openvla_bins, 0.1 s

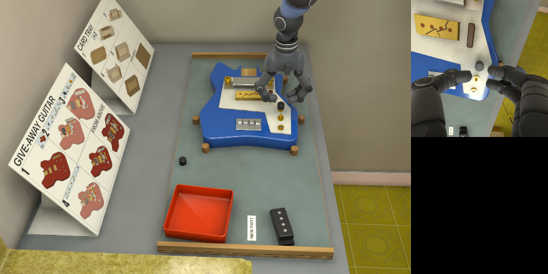R 229 -110 1318, 5 75 66, 100 -5 -2, 28, tips 0 -26 159, 15 24 160, -15 24 160. Base. Camera 911, -5 -74 -67

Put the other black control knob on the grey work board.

128 132 132 128 128 128 38 128 128 129 128 127 129 128 127 129 128 128 128
